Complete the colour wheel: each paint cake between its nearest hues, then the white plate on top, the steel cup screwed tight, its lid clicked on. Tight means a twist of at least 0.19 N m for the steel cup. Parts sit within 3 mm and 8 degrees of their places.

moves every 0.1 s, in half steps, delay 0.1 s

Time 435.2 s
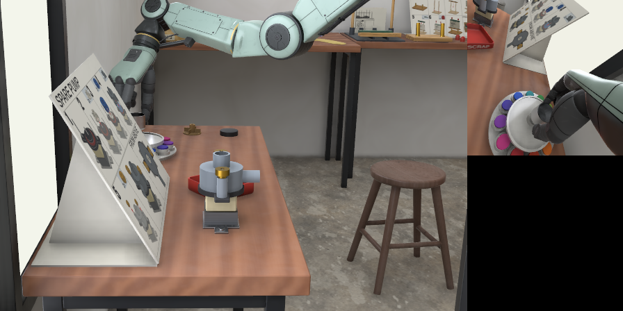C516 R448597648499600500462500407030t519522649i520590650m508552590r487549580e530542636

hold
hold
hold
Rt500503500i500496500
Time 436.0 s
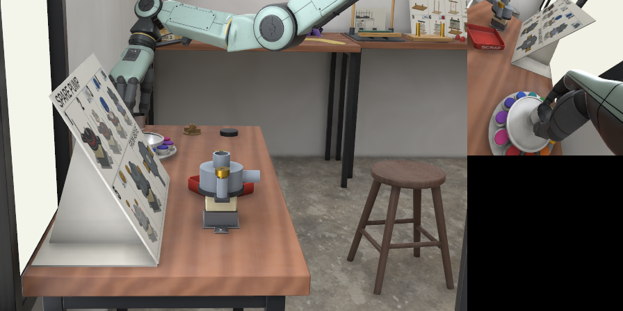C516 R448597648500600500461500408022t519527649i520584651m508552590r487549580e530542636

R500500500500518500500t501505499i501494499m500500499r500500499
R500500500500538500500t501511497i501488497m500500496r500500496
R500500500500560500500t502515497i502485496
R500500500500572500500m500500496r500500496
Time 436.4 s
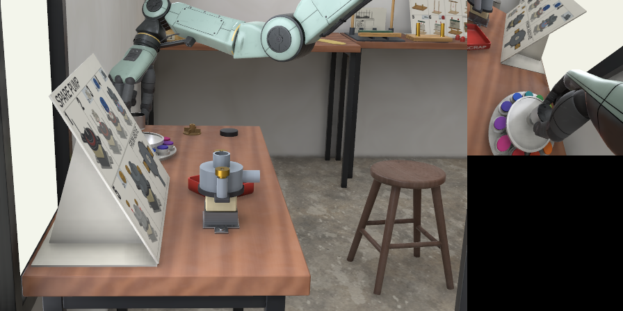C516 R448597648500600500437500422021t519527649i520583650m508553586r487549576e537551633

R500500500500578500500t501515497i502485497m500500496r500500497
R500500500500578500500m500500496r500500497
R500500500501574502500m500500496r500501497
R500500500503574501500
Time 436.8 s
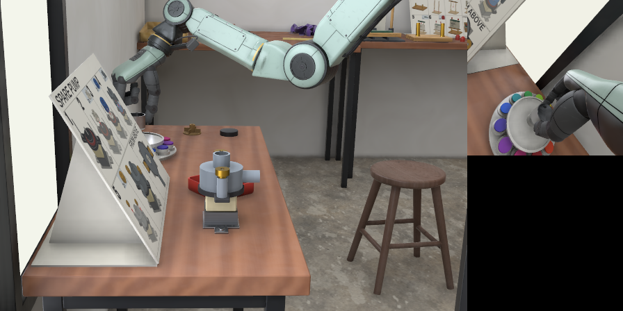C516 R448597648500600499405500470021t519528649i520582650m508553581r487549572e549563624

R500500500502572499500t502515497m500500496r500501497
R500500500500570500500
R500500500502570499500i502485496m500500497r500501497
R502500499502570499500m500501498
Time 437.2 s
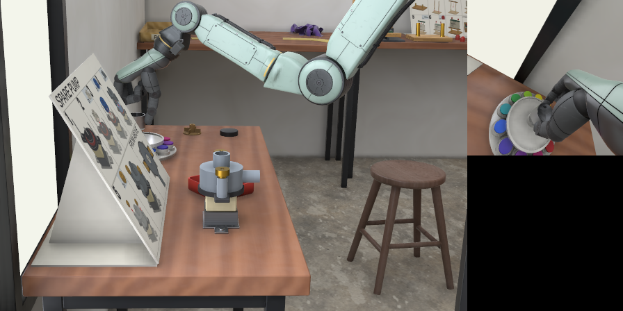C516 R448597648500600499403500524021t519528649i520583650m508553577r487550569e554568616

R502500499502568499500
R502500499502568499500m500501499r500501499
R500500500501570497500
R500500500501572497500
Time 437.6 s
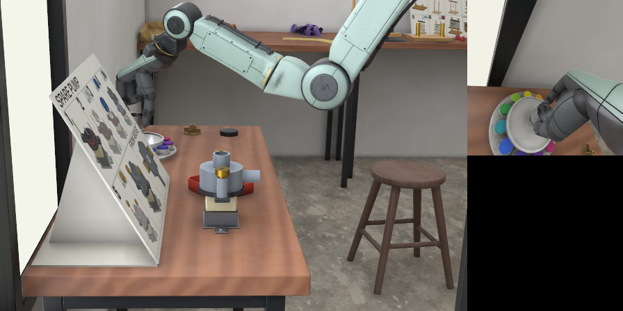C516 R448597648499600499428500569021t519528649i520583650m508554576r487552568e552568610

R502500499501574497500
R502500499501576497500
R502500499501578497500
R502500499501580497500
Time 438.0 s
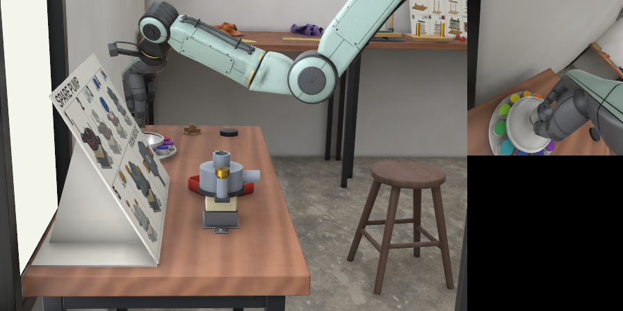C516 R448597648499600500485500599021t520528649i520583650m508554576r487552568e542562607

R502500499501576497500
R501500497501566497500
R501500497499544498500
R502498499499518498500
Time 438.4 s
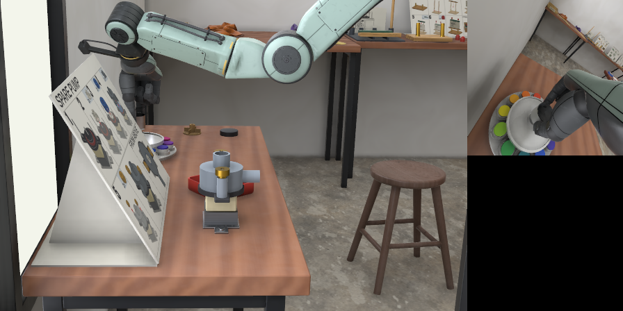C516 R448597648499600500525500597021t520528649i520583650m508554576r487552568e530552606

hold
hold
R500500500500496500500t500510498i502489498
R500500500500494500500t500503500i500497500
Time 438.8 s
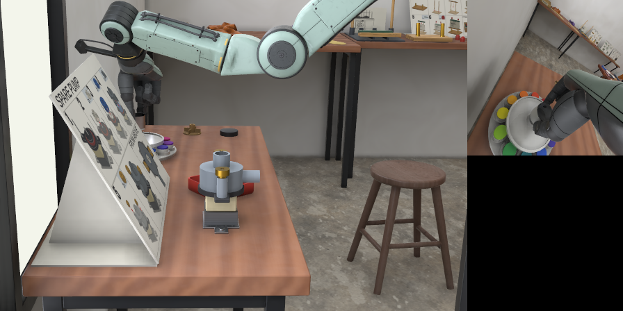C516 R448597648500600500526500597021t520528649i520583650m508554576r487552568e529552606

R502500499500494500500t500499500i500501500
R500500500500490500500
R500500500500476500500t499499500
R500500500500460500500i500501500
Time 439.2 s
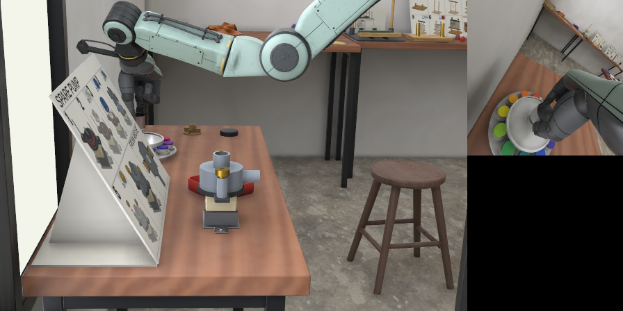C516 R448597648500600500516500599024t521526649i520585650m508554576r487552568e532554606

R500500500500442500500t500496500i500503500
R500500500498426501500t500495500i500506500m500499504r500498504
R500500500498420501500t499496500m500498508r500497507
R500500500501422502500t499499500i500503500m500498509r500497508
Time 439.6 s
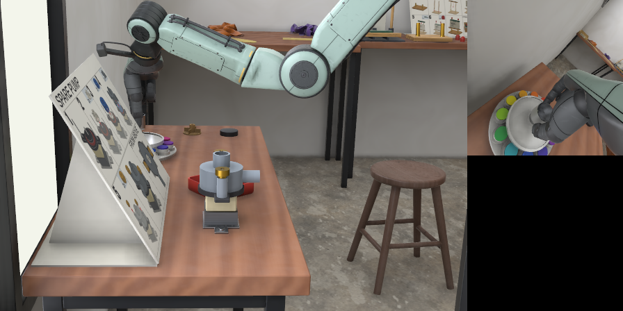C516 R448597648501600500465501594030t520522649i520590650m508553580r487550571e544563607

R500500500501426502500m500500507r500499507
R500500500499428503500i500499500m500501506r500500505
R498500501499430503500
R498500501498430501500r500500502
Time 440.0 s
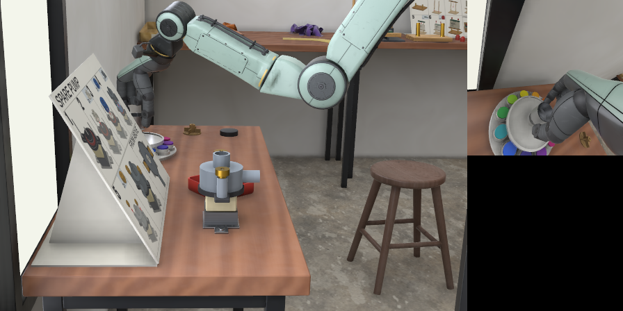C516 R448597648500600501421500561030t520522649i520590650m508553589r487548579e553568611

R500500500498430501500
R500500500498430501500
R499500498498430501500
R499500498498430501500
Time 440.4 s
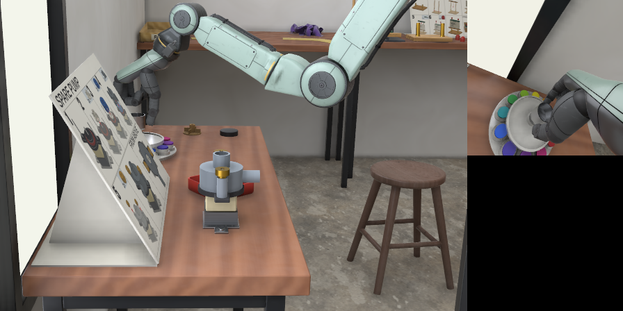C516 R448597648501600501401501512030t520522649i520590650m508553589r487548580e553567617

R500500500498430501500
R500498500496430501500
R498498501496428499500
R500500500497426499500
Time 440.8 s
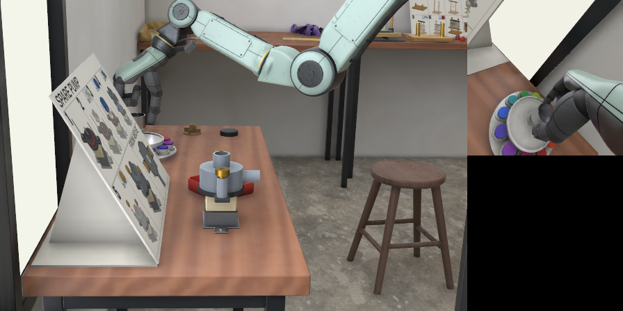C516 R448597648500600501412500453030t520522649i520590650m508553589r487548580e547561625

R500498500498424501500
R500498500498424501500
R500498500499428498500
R500498500499436498500
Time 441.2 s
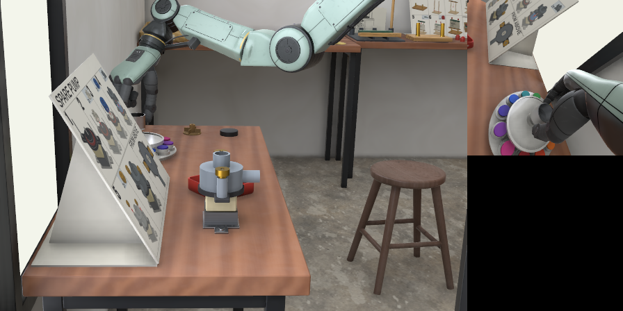C516 R448597648499600501445500417030t520522649i520590650m508553589r487548580e535549634

R499496498499452498500
R501496497499476498500
R502498499
hold
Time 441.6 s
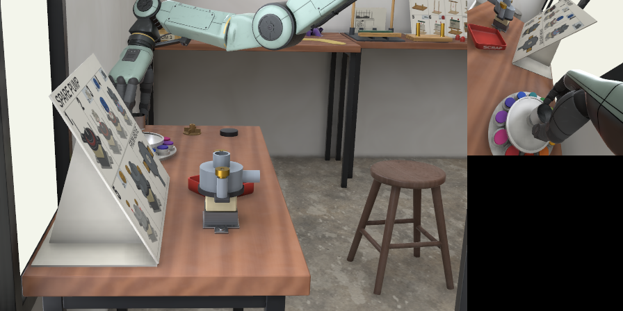C516 R448597647500600500465500406030t520522649i520590650m508553589r487548580e529541636

hold
R500500500500502500500t500504500i500496500
R500500500500504500500t500507500i500492500
R500500500500506500500t500510500i500494500
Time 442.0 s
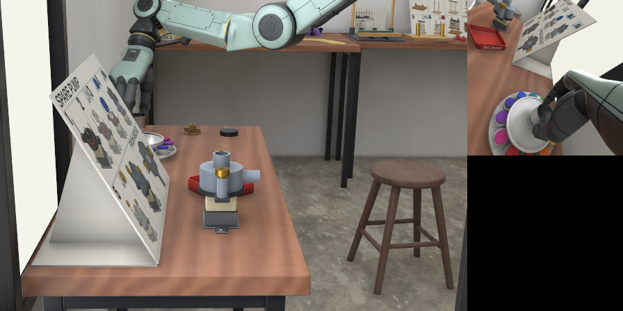C516 R448597648500600500463500407025t520525649i520587650m508553589r487548580e530541636

R500500500500506500500t499500500i500494500
R500500500500510500500t500502499i500496499
R499500498500518500500t501508498i501491498m500500498r500500498
R500500500500538500500t502514497i502487497m500500496r500500496
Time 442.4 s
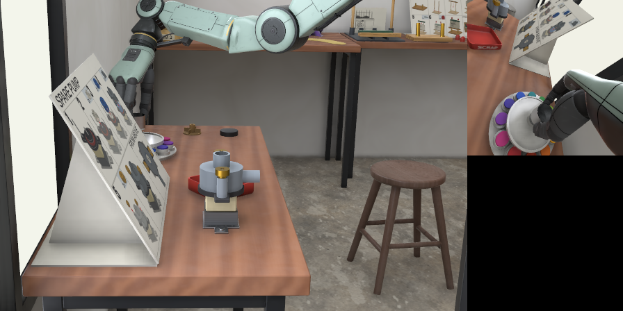C516 R448597648500600500455500411023t519526649i520583650m508553589r487548579e532544635

R500500500500558500500t502516497i502486497
R500500500501570502500m500500496r500500496
R500500500501576502500m500500496r500500497
R500500500500578500500m500500496r500500497
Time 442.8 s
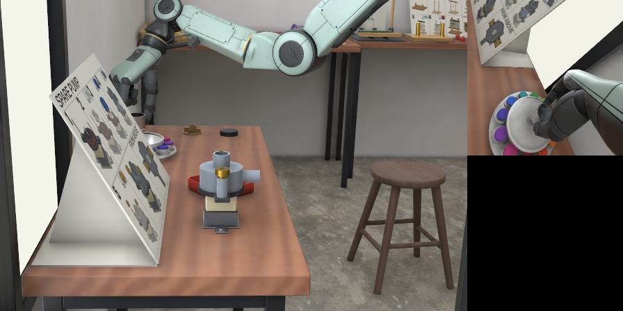C516 R448597648500600500417500444021t519527649i520583650m508553583r487548574e544558628

R500500500500576500500i502485497m500500496r500501497
R500500500501574502500
R500500500501572502500m500500496r500501497
R500502500502570499500
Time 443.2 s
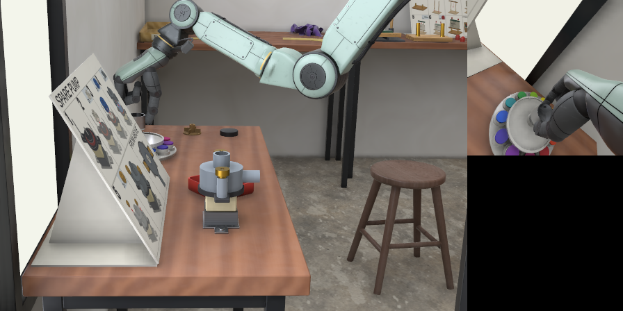C516 R448597648499600499400499497021t519527649i521583650m508553579r487550571e552566619

R500502500502570499500m500501497r500501497
R502500499502570499500
R503502501501568497500
R502502499501568497500r500501499
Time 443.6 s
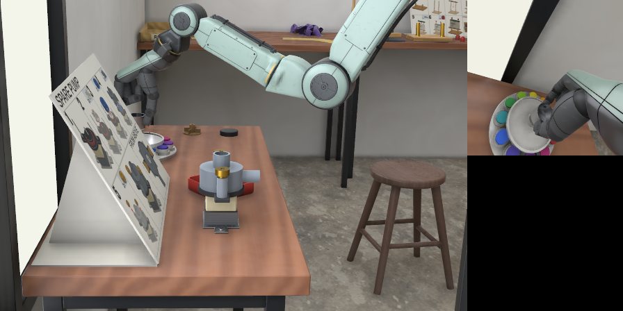C516 R448597648499600499412500548021t520528649i521583651m508554576r487550568e554568612

R502502499501570497500
R502502499501572497500
R502502499501574497500
R502502499501576497500
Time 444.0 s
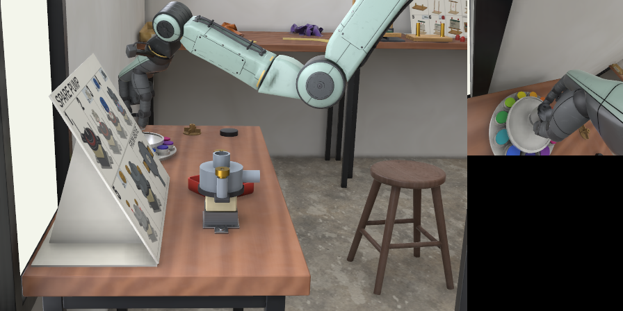C516 R448597648499600499450500587021t520528649i521583651m508554576r487551567e548566608

R502502499501578497500
R502502499499580498500
R502500499499574498500
R501500497501566497500
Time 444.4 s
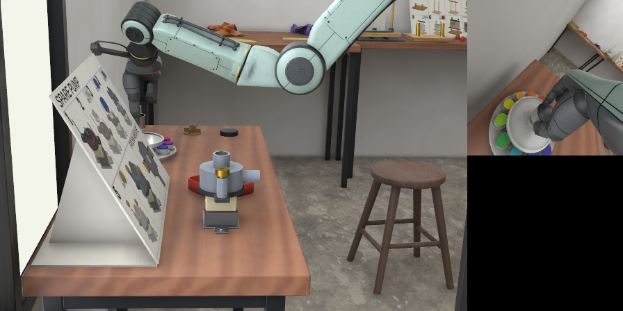C516 R448597648499600500507500600021t520528649i521583651m508554576r487551567e535557606

R502500499501544497500
R504500499499518498500
hold
R502500499
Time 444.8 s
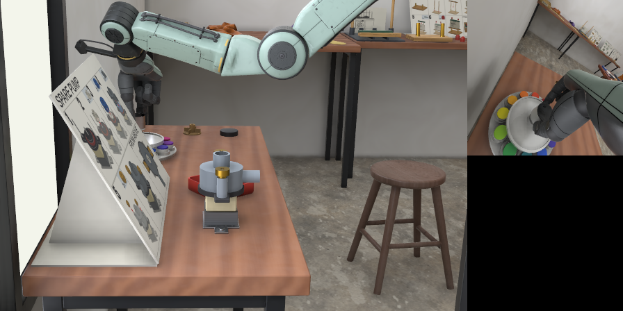C516 R448597648500600501527500596021t521528649i521583651m508554576r487551567e529552606

R500500500500500500500
hold
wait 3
R500500500500500500500
hold
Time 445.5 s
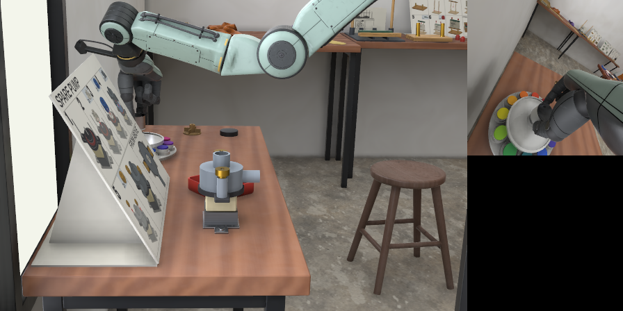C516 R448597648500600501527499596021t521528649i521583651m508554576r487551567e529551606

hold
hold
R502500499498496501500t500509499i501490498
R502500499498492501500t500502500i500498500
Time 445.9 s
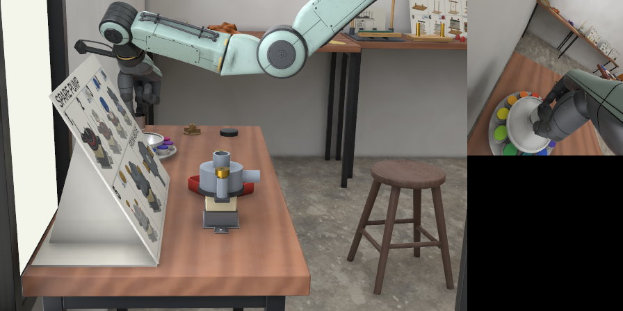C516 R448597648500600501527500596022t521528649i521583651m508554576r487551567e529552606

R502500499499492498500t500499500i500501500
R501500497499490498500
R499502498500478500500t499499500i500501500
R500502500500460500500
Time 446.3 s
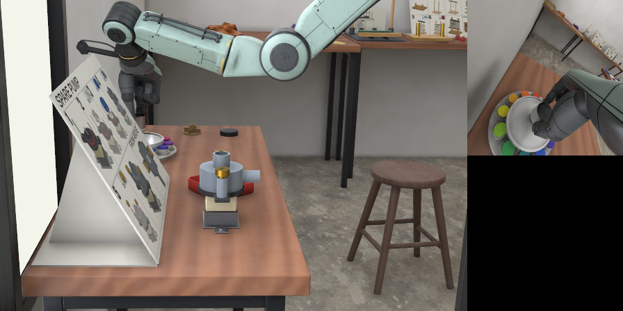C516 R448597648500600500516500599024t521526649i521586651m508554576r487551567e532554606

R500500500498440501500t500496500i500503500
R500498500499426503500t499495500i499507499m500499505r500498504
R500500500501422502500t499496500m500500507r500497507
R500500500501424502500t499499499i499502499m500500507r500498509
